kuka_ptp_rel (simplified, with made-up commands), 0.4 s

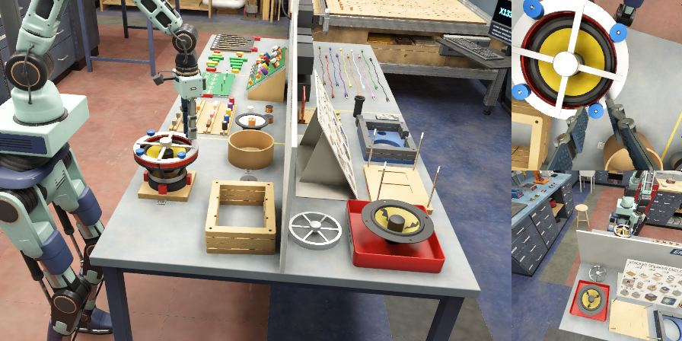R joints -13 21 -6 115 4 43 154, 457 67 174, 1 1 -100, -53 85 0, 33. Torso joints 436. Base. Camera 757 -1196 831, -6 85 -53, 99 10 4

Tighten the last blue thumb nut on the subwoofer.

PTP_REL {A1 9.14, A2 0.13, A3 10.74, A4 -0.10, A5 -5.92, A6 0.16, A7 -36.06}
